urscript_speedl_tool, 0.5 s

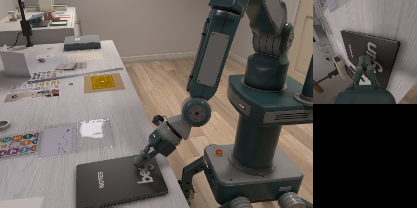R -46 448 527, -72 67 -18, 65 74 17, 0. Base. Camera 476, 0 46 89, 100 0 0

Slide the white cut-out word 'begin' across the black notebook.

speedl(in_tool([0.001, 0.024, -0.027, 0.00, 0.00, 0.00]), a=5)
rq_move(255)
set_base([0.000, 0.000, 0.000])
